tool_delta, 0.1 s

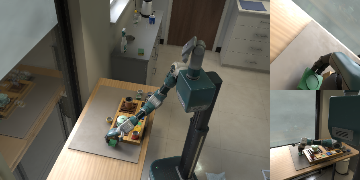R -107 1493 1129, -1 100 0, -97 -1 23, 46, tips 15 16 124, 23 78 126, 6 78 125, -10 41 58, -21 40 52. Base. Camera 1538, 3 66 75, 100 -4 0

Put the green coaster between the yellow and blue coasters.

R481476459500500500485t501522495i499487498m500487497r499501499l500500499 B500500500
